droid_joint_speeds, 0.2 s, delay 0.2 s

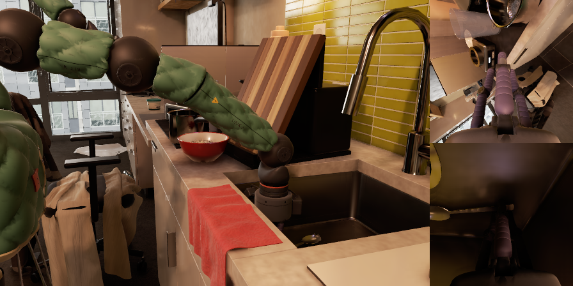R joints 11 81 7 39 -25 52 51, 693 -239 756, -1 1 -100, -73 -68 0, 19. L joints 3 -32 48 124 -114 27 58, 440 278 1125, 69 23 -68, -34 -73 -59, 34. Torso joints 303. Camera 353 -933 1205, 27 93 -24, 96 -28 0

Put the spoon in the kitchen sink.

[0.01, 0.03, -0.01, -0.02, 0.00, 0.00, -0.01, 1.00, 0.00, 0.00, 0.00, 0.00, 0.00, 0.00, 0.00, 0.67, 0.000]
